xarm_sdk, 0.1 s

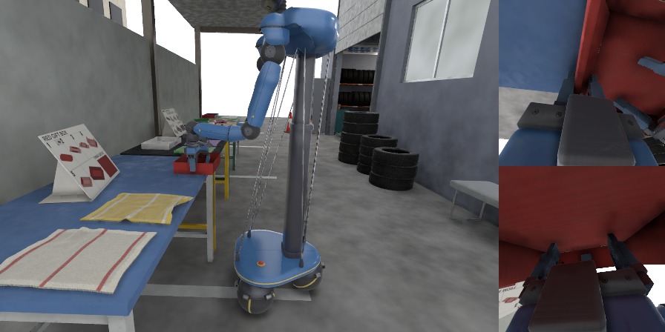R 468 -12 821, 4 67 -74, -100 6 0, 93. L 474 92 833, 0 -1 -100, -6 -100 1, 29. Base. Camera 196 1506 1232, -2 -97 -26, -100 1 3
right.set_servo_cartesian([468.3, -12.1, 821.1, -179.9, 42.4, -93.4])
right.set_gripper_position(844)
left.set_servo_cartesian([474.1, 91.7, 832.5, 179.2, -0.2, -3.3])
left.set_gripper_position(262)
base.move(0.0, 0.0, 0.0)

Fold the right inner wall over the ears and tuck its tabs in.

right.set_servo_cartesian([468.4, -11.7, 814.9, -180.0, 42.0, -93.4])
right.set_gripper_position(846)
left.set_servo_cartesian([474.2, 91.9, 826.9, 180.1, -0.2, -3.3])
left.set_gripper_position(213)
base.move(-0.1, 0.2, 0.0)
